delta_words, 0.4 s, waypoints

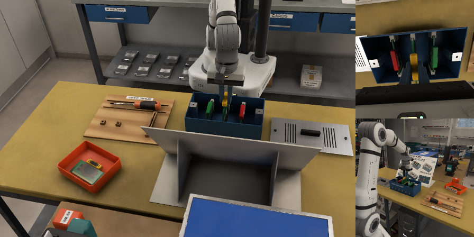R 104 706 861, 0 100 0, -97 0 24, 13. Camera 1712, -5 67 74, 100 7 0

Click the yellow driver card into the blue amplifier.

R down 4 close 13
